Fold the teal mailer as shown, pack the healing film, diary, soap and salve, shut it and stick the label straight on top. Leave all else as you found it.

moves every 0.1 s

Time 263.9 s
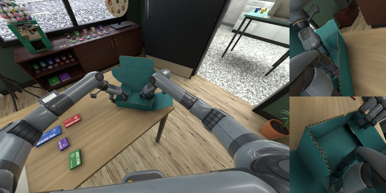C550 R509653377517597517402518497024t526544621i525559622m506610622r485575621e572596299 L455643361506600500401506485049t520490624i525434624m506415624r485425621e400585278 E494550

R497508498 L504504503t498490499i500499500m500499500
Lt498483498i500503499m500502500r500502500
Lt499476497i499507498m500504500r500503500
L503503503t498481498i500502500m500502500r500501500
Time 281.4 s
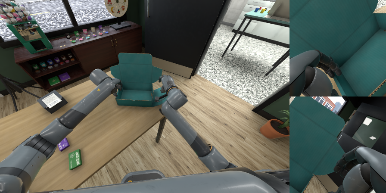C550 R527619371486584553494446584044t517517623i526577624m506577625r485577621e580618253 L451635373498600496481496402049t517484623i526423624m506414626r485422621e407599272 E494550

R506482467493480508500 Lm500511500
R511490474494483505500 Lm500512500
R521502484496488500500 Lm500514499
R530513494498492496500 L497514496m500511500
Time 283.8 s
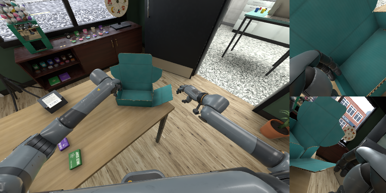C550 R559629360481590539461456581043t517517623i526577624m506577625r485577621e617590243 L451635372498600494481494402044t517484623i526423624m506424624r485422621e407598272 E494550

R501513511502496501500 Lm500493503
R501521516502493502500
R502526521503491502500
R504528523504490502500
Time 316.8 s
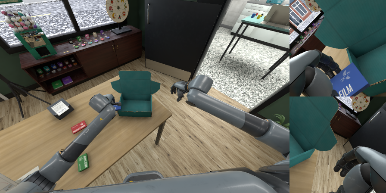C550 R549627359499600503471497596045t517516624i526578625m506578625r485578621e616582266 L445649353499600503519503402055t518490624i527419625m506419624r484420621e411613245 E494550

L547501523500508500500e519499532
L547501523500508500500e520498532
L547501523501507499500t500478497e523497531
L547501522501507499500
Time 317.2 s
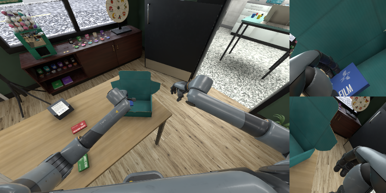C550 R549627359499600503471497596045t517516624i526578625m506578625r485578621e616582266 L463650362500600502509502400055t517490624i527419625m506419624r484419621e421613259 E494550

L546502521500508500500
L541508519500507500500
L533514516501505500500
L520525510501503499500
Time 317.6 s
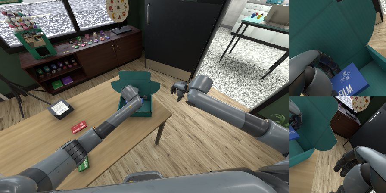C550 R549627359499600503471497596045t517516624i526578625m506578625r485578621e616582266 L482655372499600502499502400055t517490624i527419625m506419624r484419621e431610270 E494550

L510534505501502499500
L503538501e501498504
L499537499e497497505
L497532500
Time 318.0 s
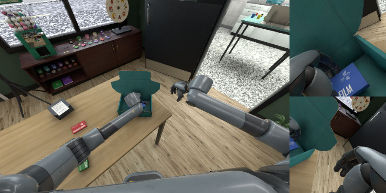C550 R549627359499600503471497596045t517516624i526578625m506578625r485578621e616582266 L484669372500600503498503400055t516490624i527419625m506419624r484419621e434610272 E494550

L499526500
L500517500
L499511499
L499505499500500500500
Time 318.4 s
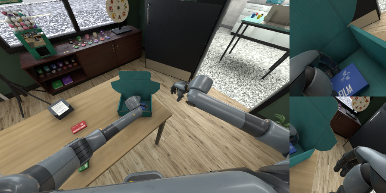C550 R549627359499600503471497596045t517516624i526578625m506578625r485578621e616582266 L483678372500600503498503400055t516490624i527419625m506419624r484419621e436610272 E494550

hold
hold
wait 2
R501499499
hold
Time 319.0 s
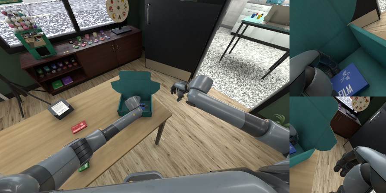C550 R549627359499600503471497596045t517516624i526578625m506578625r485578621e616582266 L483678372500600503498503400055t516490624i527419625m506419624r484419621e436610272 E494550

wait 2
Lt501489500i500506500m500503500r500501500
Lt501500500i500501500m500501500r500501500
Lt500501500i500499500m500499500r500499500
Lt500501500i500498500m500498500r500498500
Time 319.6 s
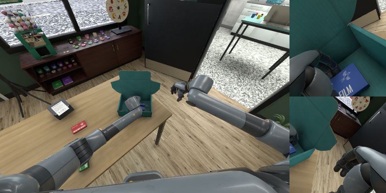C550 R549627359499600503471497596045t517516624i526578625m506578625r485578621e617582266 L483678372500600503498503400058t517493624i527418625m506418625r484418621e436610272 E494550

Lt500501500i500498500m500497500r500497500
Lt500502500i500497500m500497500r500497500
Lt500507500i501492500m500492500r499491500
Lt500511500i501487500m500487500r499487500
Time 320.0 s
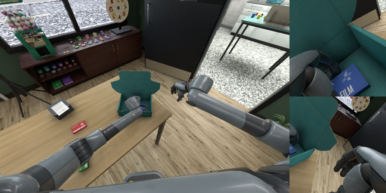C550 R549627359499600503471497596045t517516624i526578625m506578625r485578621e617582266 L483678372500600503498503400070t517497624i527411625m506411625r484411621e436610272 E494550

Lt500510500i501488500m500488500r499488500
hold
hold
Lr500499500
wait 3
L500499500
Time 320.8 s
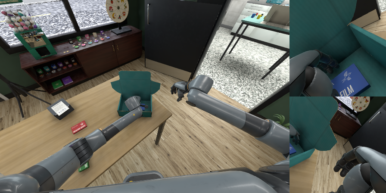C550 R549627359499600503471497596045t517516624i526578625m506578625r485578621e617582266 L483678372500600503498503400087t517505624i528401625m506402625r483401621e436610272 E494550

L500498500
L500496500
L500490500
L500481499
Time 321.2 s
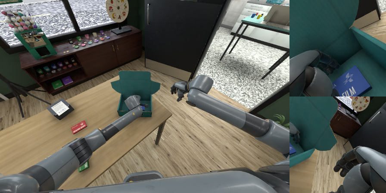C550 R549627359499600503471497596045t517516624i526578625m506578625r485578621e617582266 L483674372500600503498503400087t517505624i528401625m506402625r483401621e436610272 E494550

L500472499
L500464499
L498457499e487495504
L495454498500499500500e486494504
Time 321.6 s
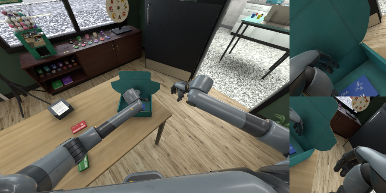C550 R549627359499600503471497596045t517516624i526578625m506578625r485578621e617582266 L483660372500600503498503400087t517505624i528401625m506401625r483401621e431609272 E494550

R500500500 L486461495499497500500
L475472491499495500500
L464481487500493500500
L455488485500491500500
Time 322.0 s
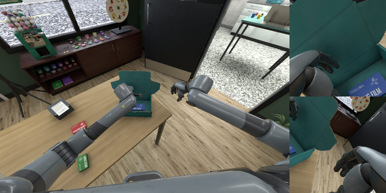C550 R549627359499600503471497596045t517516624i526578625m506578625r485578621e616582266 L470646367500600503507503400087t517505624i528401625m506401625r483401621e423609268 E494550

L451493483499490500500
L451496482499490500500
L452498482499490500500e475500475
L452499482499490500500
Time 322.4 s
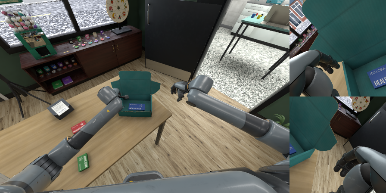C550 R549627359499600503471497596045t517516624i526578625m506578625r485578621e617582266 L452644360500600503520503402087t517505624i528401625m506401625r483401621e413610257 E494550

L452500482500490501500
L451501481500490501500
L451501480500490500500
L451500480499490500500
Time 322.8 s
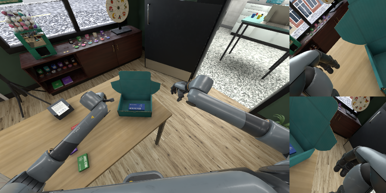C550 R549627359499600503471497596045t517516624i526578625m506578625r485578621e617582266 L428644350499600503536503407087t517505624i528401625m506401625r483401621e405610244 E494550

L452501480499490500500e483493474
L453502481500490500500
L454506481500490500500
L455511480499491500500
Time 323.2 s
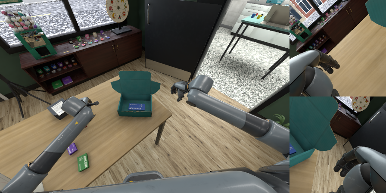C550 R549627359499600503471497596045t517516624i526578625m506578625r485578621e617582266 L408646341499600502550502413087t517505624i528401625m506401625r483401621e399607232 E494550

L456516480500491501500
L456519481500491501500
L459523482500492500500
L466526484500493500500e499497485
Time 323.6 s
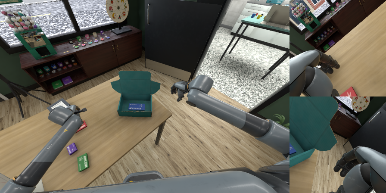C550 R549627359499600503471497596045t517516624i526578625m506578625r485578621e617582266 L391653334499600502559503419087t517505624i528401625m506401625r483401621e397605223 E494550

L475526488500494500500
L485522494
L494515497500498501500
L499506499500499501500
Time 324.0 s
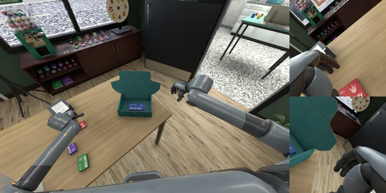C550 R549627359499600503471497596045t517516624i526578625m506578625r485578621e617582266 L384663330498600502564503423087t517505624i528401625m506401625r483401621e399606220 E494550

hold
hold
L499505500t500498500i500502500m500503500r500503500
L499511500t500495500i500504500m500505500r500505500
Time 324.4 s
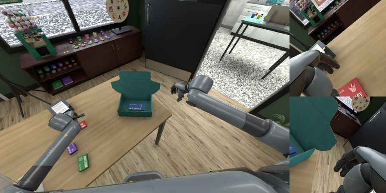C550 R549627359499600503471497596045t517516624i526578625m506578625r485578621e617582266 L383665330498600502564503423084t517504624i528403625m506403625r483403621e399606220 E494550

L498518500i500504500m500505500r500505500
L498523499t500496500i500504500m500505500r500505500
L498525499t500496500i500504500m500505500r500505500
L497524499t500496500m500505500r500505500
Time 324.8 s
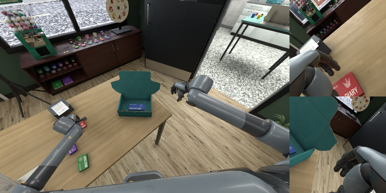C550 R549627359499600503471497596045t517516624i526578625m506578625r485578621e617582266 L382675329498600502564503423073t517498624i528408625m506410625r484410621e401608221 E494550

L498520499t500496500i500503500m500505500r500505500
L499514499t500496500i500503500m500505500r500505500
L499507500t500496500i500504500m500505500r500505500
L500503499t500495500m500505500r500505500
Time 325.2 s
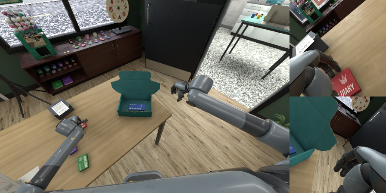C550 R549627359499600503471497596045t517516624i526578625m506578625r485578621e616582266 L382679329498600502564503423066t517496624i527412625m506415625r484415621e403610222 E494550

Li500504500m500505500r500505500
Lt500495500i500504500m500505500r500505500
Lt500495500i500504500m500505500r500505500
Lt500494500i500504500m500505500r500505500
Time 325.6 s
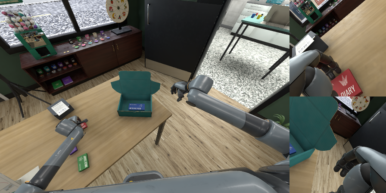C550 R549627359499600503471497596045t517516624i526578625m506578625r485578621e616582266 L382679329499600502564502423059t516495623i527417625m506422625r485422621e403610222 E494550

Li500504500m500505500r500505500
Lt500499500i500505500m500499500r500502500
Li500505500m500499500r500499500
Li500505500
Li499506500
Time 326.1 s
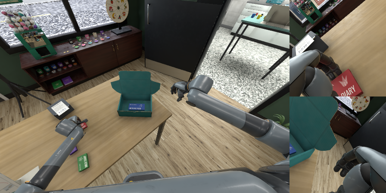C550 R549627359499600503471497596045t517516624i526578625m506578625r485578621e616582266 L382679329499600502564502423057t517496623i526423625m506422625r485424621e403610222 E494550

Lt500493500i500503499m500502499r500501500
Lt501485500i500506499m500504499r500502500
Lt501477499i499509498m500506499r500503500
Lt502476498i499510498
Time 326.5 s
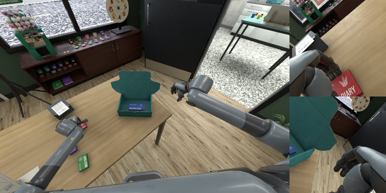C550 R549627359499600503471497596045t517516624i526578625m506578625r485578621e616582266 L382679329499600502564502423053t516494623i526425625m506424624r485424621e403610222 E494550

Lt502476498i499511498m500506499r500503499
Lt502476498
R498501501
hold
R499500501
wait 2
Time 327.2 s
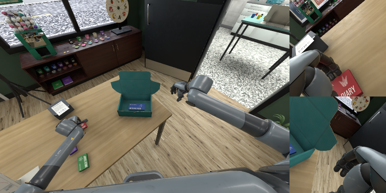C550 R549627359499600503471497596045t517516624i526578625m506578625r485578621e616582267 L382679329499600502564502423053t516494623i526425625m506424624r485425621e403610222 E494550

L499495500
L498487500e493495497
L499475500
L500465499
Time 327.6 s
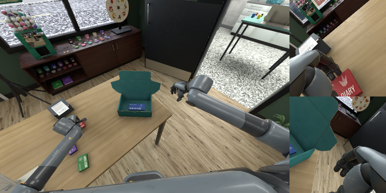C550 R549627359499600503471497596045t517516624i526578625m506578625r485578621e617582266 L382673329498600502564503423053t516493623i526424625m506424625r485425620e401608220 E494550

L501458500
L504456501500501500500
L513462506499503500500
L522471511499505500500e493495509
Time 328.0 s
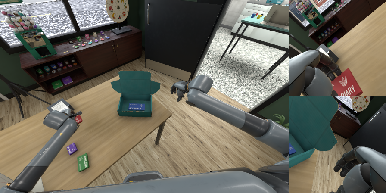C550 R549627359499600503471497596045t517516624i526578625m506578625r485578621e616582266 L384656330498600502562503422053t517493623i526424625m506424625r485425620e397604220 E494550

L534482516500507500500e497500516
L543490520500509500500
L547493522500509500500
L547494522500510500500
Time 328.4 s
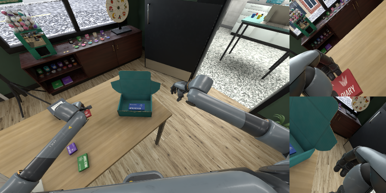C550 R549627359499600503471497596045t517516624i526578625m506578625r485578621e617582266 L401650339498600502553503415053t516493623i526424625m506424625r485425620e397606228 E494550

L548497521500510500500
L548499520500510500500
L548499520500510500500e512505527
L548499520500510499500e513504528
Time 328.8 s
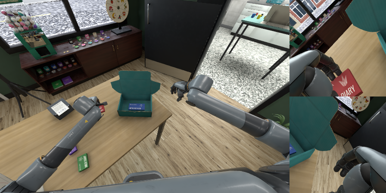C550 R549627359499600503471497596045t517516624i526578625m506578625r485578621e617582266 L420649347498600502541503409053t517493623i526424625m506424625r485425620e403609240 E494550

L548499520500509499500e515504528
L548500520500509500500
L548499520501510500500
L548499519501510500500
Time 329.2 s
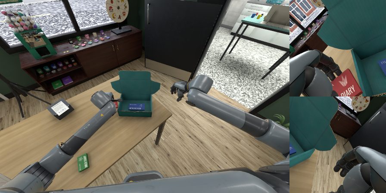C550 R549627359499600503471497596045t517516624i526578625m506578625r485578621e616582266 L443649358499600502525502403053t517493623i526424625m506424625r485425620e410611252 E494550

L549500518500510500500
L548501518500510500500
L548501518501510499500e522496526
L548503517501509499500e523495526
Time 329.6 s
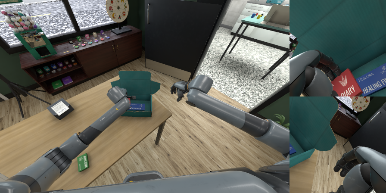C550 R549627359499600503471497596045t517516624i526578625m506578625r485578621e616582266 L464650366499600502511502401053t517493623i526424625m506424625r485425620e420610264 E494550

L545506516500509500500e524495523
L540511514500508500500e524495520
L529519510501506500500
L517528506501503499500i499512498m500507498r500501500
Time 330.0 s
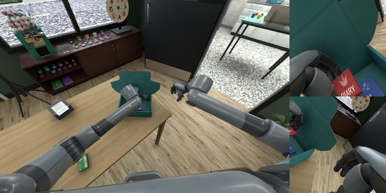C550 R549627359499600503471497596045t517516624i526578625m506578625r485578621e616582266 L481655373499600502499502400053t517493623i526424625m506424625r485425620e430608273 E494550

L507534503
L501536501
L499532500
L499525499
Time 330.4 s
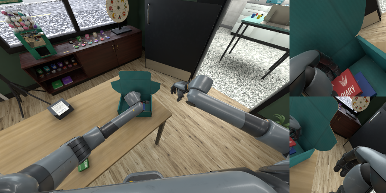C550 R549627359499600503471497596045t517516624i526578625m506578625r485578621e617582266 L484670374500600502498502400053t517493623i526424625m506424625r485425621e435609273 E494550

L499517499
L499510500
L500505500
hold
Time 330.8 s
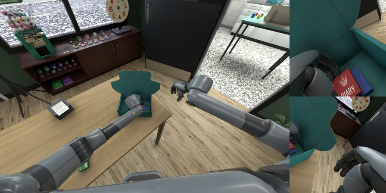C550 R549627359499600503471497596045t517516624i526578625m506578625r485578621e616582266 L483675373500600502498502400053t516493623i526424625m506424625r485425621e437610273 E494550

L500500500500501500500
hold
hold
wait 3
R501500499
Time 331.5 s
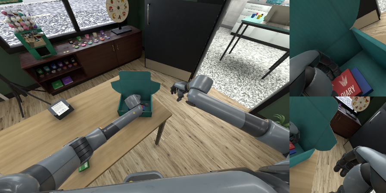C550 R549627359499600503471497596045t517516624i526578625m506578625r485578621e616582266 L484675374500600503497503400053t517493623i526424625m506424625r485425621e437610273 E494550

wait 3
Lt501488500i500506499m500504499r500501500
Lt500501500i500501500m500501500r500501500
Li500499500m500499500r500499500
Lt500501500i500498500m500498500r500498500
Lt500501500i500497500m500497500r500497500
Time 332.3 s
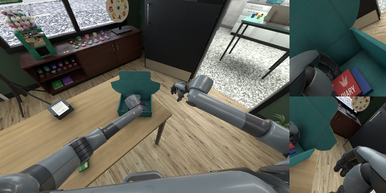C550 R549627359499600503471497596045t517516624i526578625m506578625r485578621e617582266 L483675374500600503497503400057t516496623i526423625m506423625r485425621e437610273 E494550

Lt500502500i500497500m500497500r500496500
Lt500506500i501489500m500488500r499487500
Lt500510500i502484500m500484500r499484500
Lt501513499i501485500m500482499r498482500
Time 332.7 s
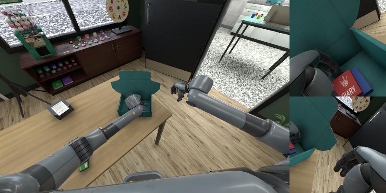C550 R549627359499600503471497596045t517516624i526578625m506578625r485578621e617582266 L483675374500600503497503400069t516500623i527415625m506414625r484415621e437610273 E494550

Lt501511498i501486499m500483499r498482500
Li501491499m500486499
Lm500488499r499493500
Lt500501500i500496499m500492499
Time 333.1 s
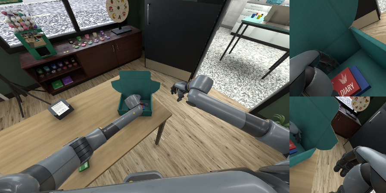C550 R549627359499600503471497596045t517516624i526578625m506578625r485578621e617582266 L483675373500600503497503400096t517513622i529398624m506394624r482395621e437610273 E494550

Lm500495499
hold
Li500499500m500499500
Lm500501500
L500499500
Lm500503501
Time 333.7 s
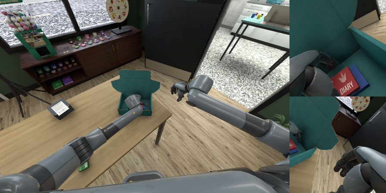C550 R549627359499600503471497596045t517516624i526578625m506578625r485578621e617582266 L484675374500600503497503400096t517513622i529394623m506389624r482393621e437610273 E494550

Lm500503501
L500498499
L500495499m500502500
L499489499m500501500
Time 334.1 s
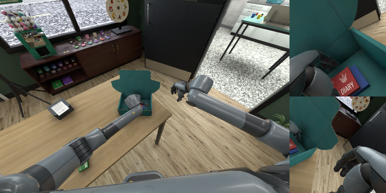C550 R549627359499600503471497596045t517516624i526578625m506578625r485578621e617582266 L484674373500600503497503400096t517513622i529394623m506392625r482393621e436610273 E494550

L499481499
L500471499e490497502
L500461498e488496503
L498457494500499500500e487497500
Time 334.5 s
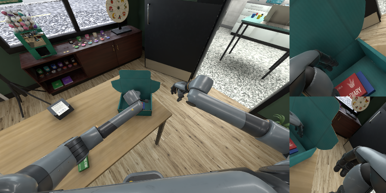C550 R549627359499600503471497596045t517516624i526578625m506578625r485578621e617582266 L483664373500600503497503400096t517513622i529394623m506393625r482393621e432609273 E494550

L493458490
L487468482499497500500
L478481473499495500500
L470492467500494500500
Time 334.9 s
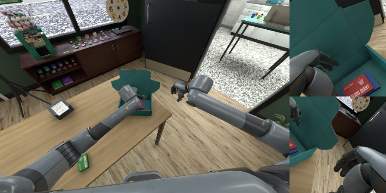C550 R549627359499600503471497596045t517516624i526578625m506578625r485578621e616582266 L478648365500600503502503400096t517513622i529394623m506393625r482393621e424610267 E494550

L466499463500493500500
L464503460499492500500
L464504460499492500500
L465506460499493501500e475501459
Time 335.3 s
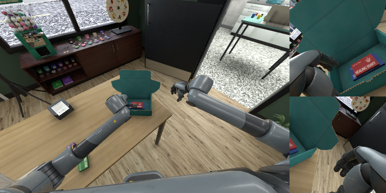C550 R549627359499600503471497596045t517516624i526578625m506578625r485578621e617582266 L463648349500600504513503401096t517513622i529394623m506393625r482393621e415614250 E494550

L465508460499493500500
L465510460499493500500
L465511460499493500500
L466512461499493500500
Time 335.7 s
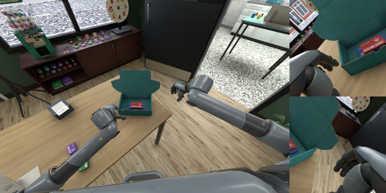C550 R549627359499600503471497596045t517516624i526578625m506578625r485578621e617582266 L448651331500600503523503403096t517513622i529394623m506393625r482393621e405612230 E494550

L466512461499493500500
L467512460500494500500
L468512459500494500500e487477453
L469511459500494501500
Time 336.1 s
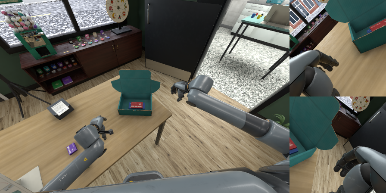C550 R549627359499600503471497596045t517516624i526578625m506578625r485578621e617582266 L436656315500600503531503405096t517513622i529394623m506393625r482393621e400604208 E494550

L471510458500494501500
L473510456499494500500
L474509455499494500500
L475510455500494500500
